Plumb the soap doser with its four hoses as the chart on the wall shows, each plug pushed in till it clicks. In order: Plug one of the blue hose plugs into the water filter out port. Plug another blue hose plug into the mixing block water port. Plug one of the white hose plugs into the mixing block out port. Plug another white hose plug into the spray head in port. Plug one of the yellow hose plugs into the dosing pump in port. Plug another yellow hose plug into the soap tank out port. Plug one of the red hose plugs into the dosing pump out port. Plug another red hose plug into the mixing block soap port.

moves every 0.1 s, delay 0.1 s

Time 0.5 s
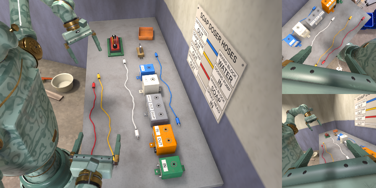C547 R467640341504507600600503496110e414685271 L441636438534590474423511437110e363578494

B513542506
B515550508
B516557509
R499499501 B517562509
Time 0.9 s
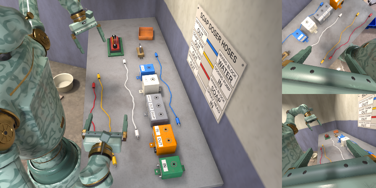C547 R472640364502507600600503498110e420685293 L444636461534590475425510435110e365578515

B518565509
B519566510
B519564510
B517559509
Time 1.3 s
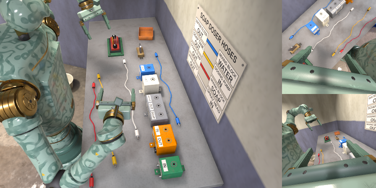C547 R478640396499507600600503501110e428685323 L447636492535590475426510433110e366578543

B515554508
B514548507
B512539506
B508528504
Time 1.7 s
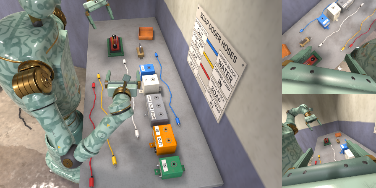C547 R481640418497507600600503503110e432685341 L449636513536590476428510432110e367579560

B505517502
hold
hold
R501500498 L500500499500500500500 B500500500
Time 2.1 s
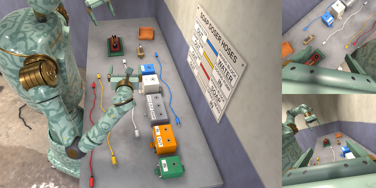C547 R482640424496507600600503503110e434685349 L449636519536590476428510431110e367579568

R505503498496500499500 L502505505497501499500
R511506498490499499500 L505511513494502497500
R520511495483498498500 L509520522490503495500
R528516490478498496500 L512528527486504493500e489543518
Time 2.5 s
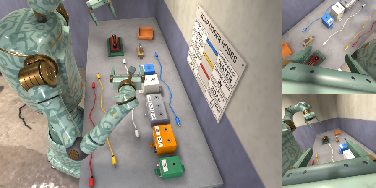C547 R487643423495520598600502505110e440679345 L451640524538586468427507432110e365588574

R533519488474498496500 L517533530485505493500
R534520487473498496487 L521534530486505493487
R534520487473499496500 L527533527488504494500
R534519487473499495485 L532531522491505495479
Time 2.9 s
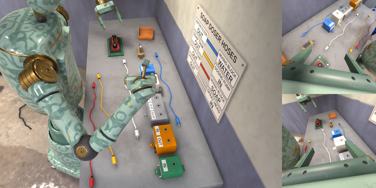C547 R501651418494556583600498508097e453660338 L460654536543573447422501437097e367604580

R534519487472498495500 L538528515500508497500
R535520487472498496490 L542525510509511498489
R534520487473498496500 L545520504515511499500
R533519487473498495489 L547516499517510500489e565563495
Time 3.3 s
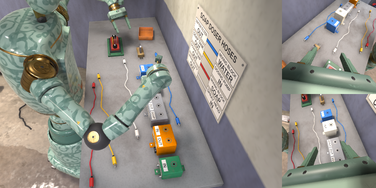C547 R516660412496584554599496513076e465644342 L477665540537576446413507451076e386628585

R533519488473498495500 L549512495520509501500e573544486
R533519489473498495490 L550509491523509502490
R533520489473498495500 L549509490525508504500
R531520489474498496491 L547509491527507505491
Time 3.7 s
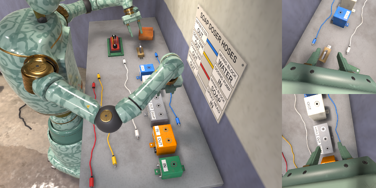C547 R530668407501598518598496517055e475633353 L498671537527591468407516467055e417640577

R527522491475498496500 L542510492527506505500
R523523493476498496495e513486533 L539512492527506506495
R519525495478498496500e511488532 L536516493527506507500
R515527496479498496500e509492532 L532519494527505508500
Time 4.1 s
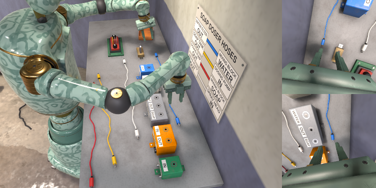C547 R541677402506598483598498520041e480626366 L515677534516599502403517483041e441634563

R511529498480498496500e507498533 L527524495527504508500e542482453
R507530500480497496500e506502534 L522527496526504509500e537483450
R504529501481497497500e504504535 L515529498525504509500e532490448
R502528501483498497500e502510533 L509530499523504509500e525500448
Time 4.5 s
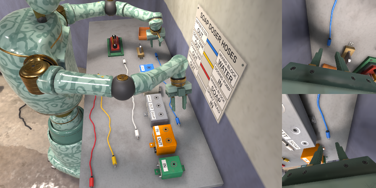C547 R545689401512589455597499524041e483626381 L524688532504593538400507495041e457628542

R500523501489499498500 L505526500518502507500e517505456
R498519501 L501521499511499504500e511508468
R498511500 L500512499505499501500e505505483
R499504501 L499504500502499500500e502500493
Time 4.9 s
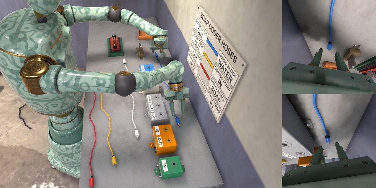C547 R545697401513584447597500524041e483630387 L526697532498584554400500496041e462630529

hold
L499500500500500500500
hold
hold
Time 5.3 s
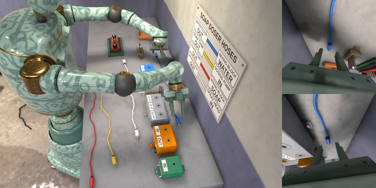C547 R545698401513584447597500525041e483631387 L526697532498584554400500496041e462630527

hold
hold
R499499500
L499499500
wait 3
R500505498499500500496 L499505503501500500496
R500512495498500499494 L499512506502500500494
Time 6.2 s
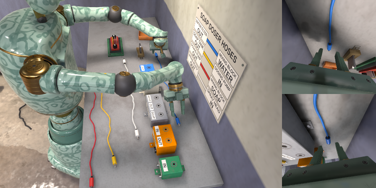C547 R545698401513584447597500525038e483632387 L526697533498584554400500496041e462630527

R500518493 L499519508
R501519492499500499500 L499520509501500500500
R501515494499500500500 L499515507
R501508496 L500509504
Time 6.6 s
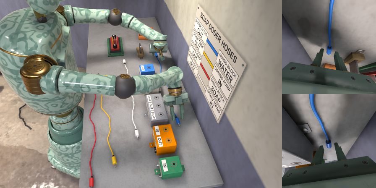C547 R545705398514583445597500525035e482637388 L525705536497583556400500496035e462636526

R500503498 L500503502
R499501499 L499501500
hold
hold
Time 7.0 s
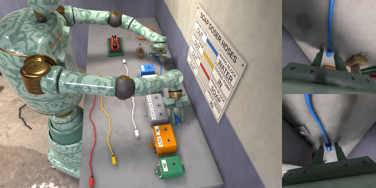C547 R546707397514582445597500525035e482637388 L525707537498583556400500496035e462636526

hold
R499500500500500500465 L500500500500500500465
hold
L499499500
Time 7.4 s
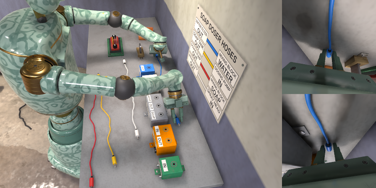C547 R546707398514582445597500525016e482637388 L526707537498583556400500496016e462636526

L499499500
hold
hold
R500492500501500500500 L500494500499500499500
R500482500503500499500 L500488500498500498500
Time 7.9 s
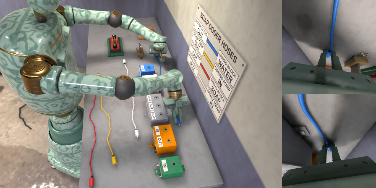C547 R546707398514582445597500525016e482637388 L525707537498583556400500496016e462636526

R499468502508500497500 L499479500494500495500
R498458505513501496500 L499472500489499491500
R496453511517501495500 L499467500485499489500
R495453519518502494500 L498465499484499489500
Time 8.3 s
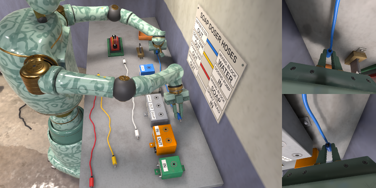C547 R545693399518588457597492524016e482626374 L526698537506588546401509495016e457628541

R493458529518503494500 L497464498484498489500
R490464537519503494500 L497463498484497488500
R488470543520503494500 L496462498483496488500
R487473547520505494500 L495461496482495488500
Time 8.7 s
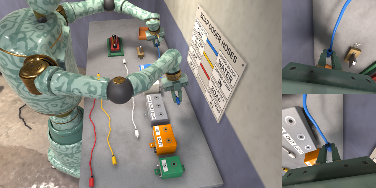C547 R542676412525595481596477516016e481620367 L525683536521594525404524488016e448622556

R488476548520506495500 L493462495482495489500
R489479545519505495500 L493466495484495490500
R491483534515504496500 L494473495487495492500e483504516
R493489522510503498500 L496482496491496494500
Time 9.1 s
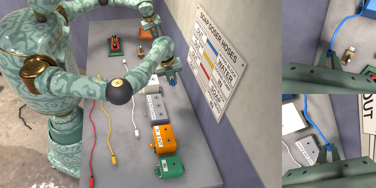C547 R537667431532594505595468501016e481622367 L522667534535594504410535474016e439621566

R497495510 L498492498
R499498504502500500500
hold
hold
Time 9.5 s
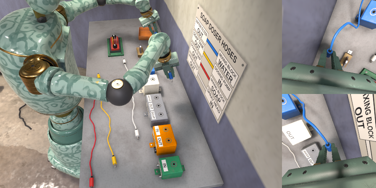C547 R536665436533594511594467497016e481622367 L521664533538593500412536470016e437622567

hold
B497496500
B492490500
B485482500
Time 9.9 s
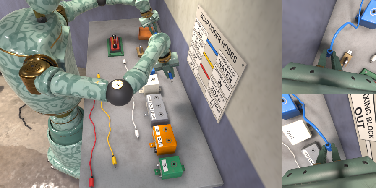C547 R535665434533594511594467498016e480622366 L521665532538593500412536470016e436622565

B480475500
R498499498 B475469500
B471465500
B467461500
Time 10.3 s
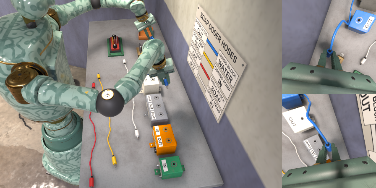C547 R528665422533594511594467498016e474622356 L514665520538593500412536470016e431622556

B466459500
B466458500
B466458500
B467460500
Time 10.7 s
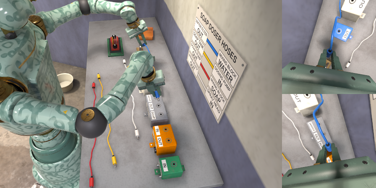C547 R515665400533594511594467498016e460622332 L500664498538593500412536470016e416622532

B469463500
B473467500
B478473500
L500500501499500500500 B483480500
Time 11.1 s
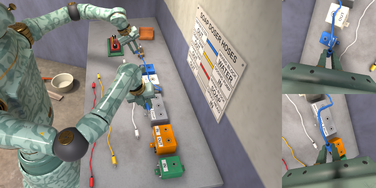C547 R505665384533594511594467498016e450622316 L491664482538592501412536470016e407622516

B489487500
B495494500
hold
hold
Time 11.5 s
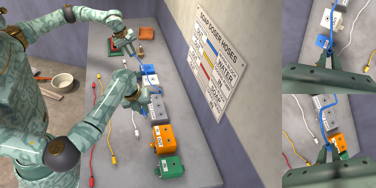C547 R503665380533594511594467498016e448622312 L488664478538592500412536469016e404622512

hold
L499499499
hold
hold
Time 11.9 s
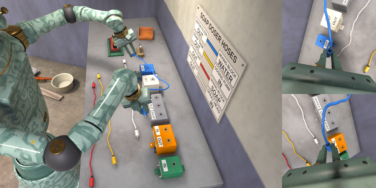C547 R503665380533594511594467498016e448622312 L488664478538593500412536469016e404622512

hold
hold
hold
hold
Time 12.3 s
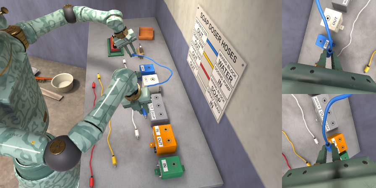C547 R503665380533594511594467498016e448622312 L488664478538593500412536469016e404622512

R499501507502501499500 L501502501498499499500
R499502515506502499500 L503505502495498497500
R499504527512505498500 L507508504489495493500
R499506535518507497500 L510510506483492490500
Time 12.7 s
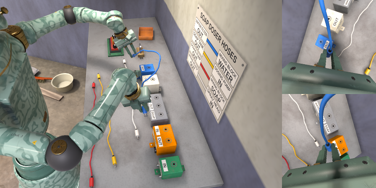C547 R503666387535592518594466491016e448626314 L490667479542590494415537463016e402625514

R499508540522509497500 L513511507480490489500
R500508541523510497500 L516510506479489490500
R500508542523511498500 L519509505479488490500
R502509541523511499500 L520507506479487491500
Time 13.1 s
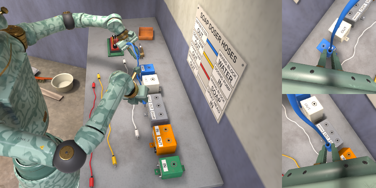C547 R503669402541583538590468471016e448635317 L496671481555581478426535443016e398633516

R508511540522512500500 L520506506479486492500
R515512537522513500500 L520505506479486493500
R523513532522513501500 L521504505479486494500
R529514527521513502500 L521504504479486496500
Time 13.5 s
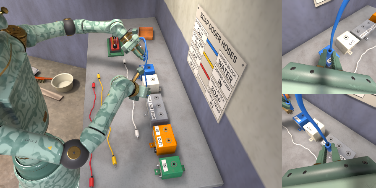C547 R509674420550566556582485445016e445652328 L506674484570563467445518418016e396644514

R532513519519512503500 L519504504482487497500
R530511512515510502500 L516503503485490498500
R520507506509506501500 L509501501491494499500
R510503503 L504500500
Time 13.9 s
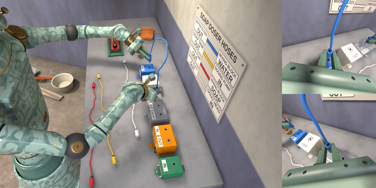C547 R521679426555556562574502433016e442658338 L513675485577554465458500409016e399649511

R504501501
L500499499
hold
hold
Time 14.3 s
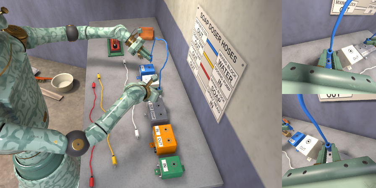C547 R522679427556555562574502432016e442657339 L513675485577554465459500409016e399650510

hold
R496503500500500499500 L497504498
R493507501 L494509495499500499500
R493510501500500499500 L493512494
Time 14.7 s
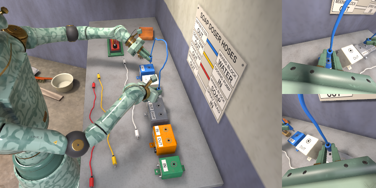C547 R521681427556555562574501432016e442659339 L512677484577553465458500409016e398651511

R495510501 L495511496
R497509500 L497510498
R499509500 L499508499
R500508500 L500508500
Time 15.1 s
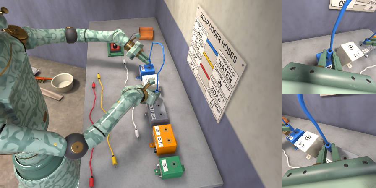C547 R519685427556554562574501432016e440661339 L511681483577553465458500409016e397653511

R499509500499500500500 L500509500500500501500
R499511500499500501500 L499511500
R499514500 L500514500501500501500
R499518500498500503500 L500519500501500503500
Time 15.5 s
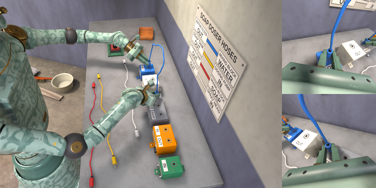C547 R519688427557554562574500432016e439662340 L511685483578552465458500409016e397655510

R500520500497500504500 L500519500501500504500
R500523500496500505500 L501524500502500505500
R500527500495500506500 L501528500502500507500
R500528500 L501527500
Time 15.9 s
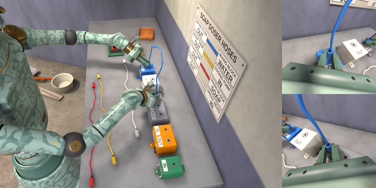C547 R519690427557555561574499432016e439662341 L511686483577553466459501409016e398655509

R499523500497500505500 L500524500
R499515499498500503500 L500516500501500504500
R499507499500500502500 L500508500500501502500
R499506499 L500507500500501502500
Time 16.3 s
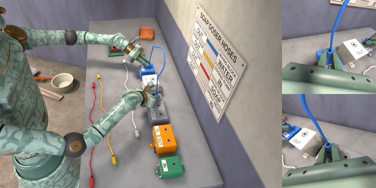C547 R519690427557554562574499432016e439663340 L511686483578552465459500409016e397655509

L500506500500500502500
R499505500
hold
hold
R499502500499500501500 L500503500500500501500
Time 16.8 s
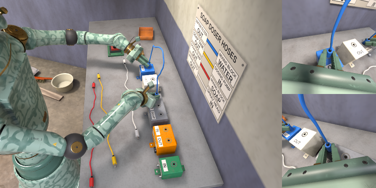C547 R520690427557554562574500432016e439663340 L511686483578552465459500409016e397655509

R499499500500500501516 L499500500500500500516
L499499500
hold
hold
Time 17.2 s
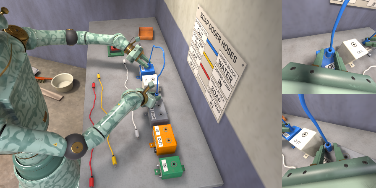C547 R519690427557554562574501432032e439663339 L511686483578552465459500409032e396655510

R498499498 L498499501
R493498493 L491498504
R486497486498499500500e496508482 L482497507502501501500
R480495483491495502500 L475495508508505505500
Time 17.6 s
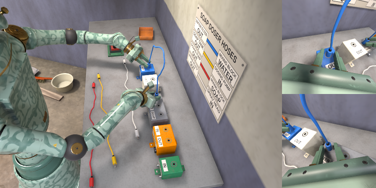C547 R518689426557554562574500432032e439664338 L510686484577553465459500409032e395655511

R476494482483491504500 L471494507515509510500
R474492484478489505500 L470493505519512513500
R472492486476488506503 L469493503520513515503
R472491487476487507500 L469493504521513515500
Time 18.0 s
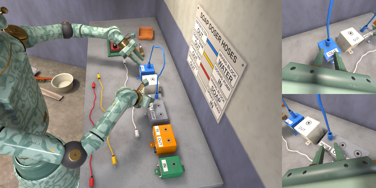C547 R508686418546571552582489443032e444655329 L497683487564570469446513417032e390644518

R474491484476488507504 L470492507521513515500
R480490478476488507500 L473492514521513515500
R485490474476488507500 L477492520521513515500
R490490471475487507500 L480493524521513515500
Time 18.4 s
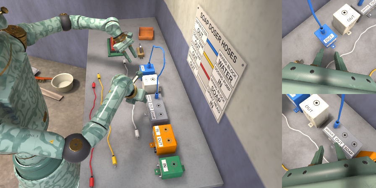C547 R498683410532589531591480464036e449640329 L485680491543589483429522433035e392634520

R492490470475487506503 L483494526521513515504
R494491469475488506500 L485496528521513515500
R496494468476488506500 L486497529522512515505
R497499468476488506500 L486503528522512515500
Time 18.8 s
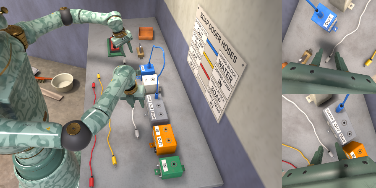C547 R495680400522597506597479485039e450629331 L479678501525597502415523452039e395628519

R496505470476488507500 L488509526521513515500
R497514475476488506500 L490517522521513515500
R498522481476488506503 L492523516521512514500
R498527488476488506500 L495527510521512514500
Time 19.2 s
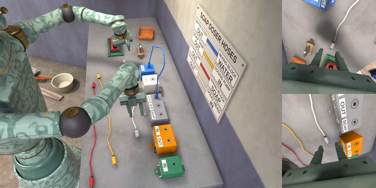C547 R494684386515595472599488511039e450622341 L473683513505594533403513478040e402623514

R499527493478489505500 L497528505519512513500
R499523498485493503500 L499524502513508509500e518503484
R499518500492496501500 L499518500507504504500e511504490
R499510500 L500510500503501501500e505503495
